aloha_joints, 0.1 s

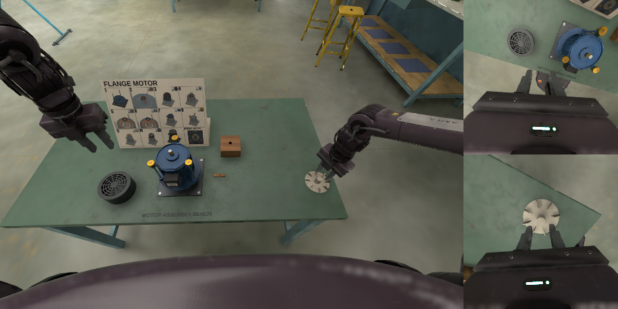R joints 95 61 -124 92 -60 1 2, 459 -373 855, 0 0 -100, -88 -48 0, 35. L joints 137 62 -133 108 -84 19 -38, 444 345 1082, 0 -1 -100, 22 -98 1, 35. Torso joints 781. Base. Camera 128 -3 1481, 57 -2 -82, -3 -100 0
[2.385, 1.086, -2.314, 1.881, -1.463, 0.334, -0.670, 0.32, 1.652, 1.059, -2.168, 1.609, -1.041, 0.018, 0.042, 0.31, 0.781, 0.000, 0.000, 0.000]

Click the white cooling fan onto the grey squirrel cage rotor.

[2.385, 1.086, -2.314, 1.881, -1.463, 0.334, -0.670, 0.32, 1.646, 1.056, -2.169, 1.604, -1.035, 0.017, 0.040, 0.41, 0.781, 0.000, 0.000, 0.000]
